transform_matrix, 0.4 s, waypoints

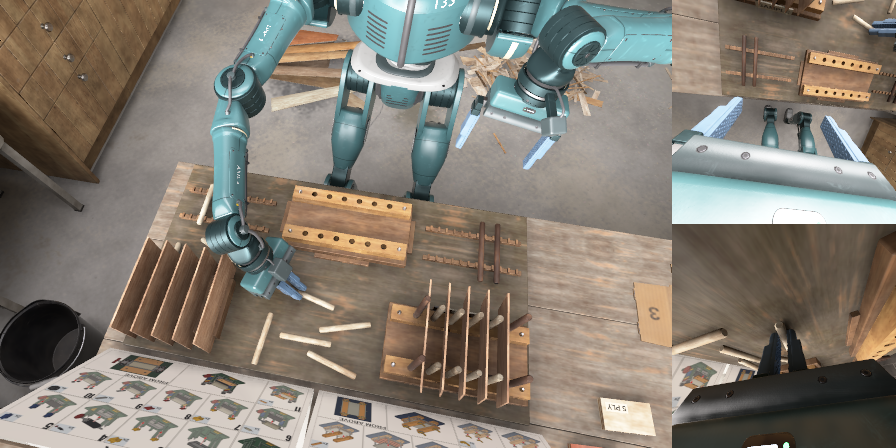R 660 -106 34, 10 57 -82, -98 19 1, 11. L 412 195 287, 17 -13 -98, -4 -99 13, 110. Base. Camera 893 35 874, -43 -11 -90, -24 97 0
right matrix: -0.155 -0.983 0.101 0.660 -0.804 0.185 0.566 -0.106 -0.575 0.007 -0.818 0.034; gripper: 0.011
left matrix: 0.984 -0.038 0.174 0.412 -0.015 -0.991 -0.131 0.195 0.177 0.126 -0.976 0.287; gripper: 0.110
base: 0.000 0.000 0.000

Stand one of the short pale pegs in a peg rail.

right matrix: 0.015 -0.992 0.122 0.652 -0.885 0.043 0.464 -0.102 -0.466 -0.115 -0.878 0.070; gripper: 0.000
left matrix: 0.984 -0.038 0.173 0.412 -0.015 -0.991 -0.131 0.195 0.177 0.127 -0.976 0.287
